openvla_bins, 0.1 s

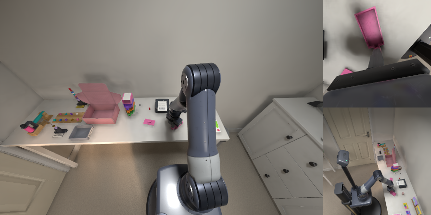R 87 142 824, 0 66 75, 71 53 -46, 0. Base. Head 0 49. Camera 752, 0 -66 -75

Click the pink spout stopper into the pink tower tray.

127 122 123 128 129 129 93 128 128 128 128 128
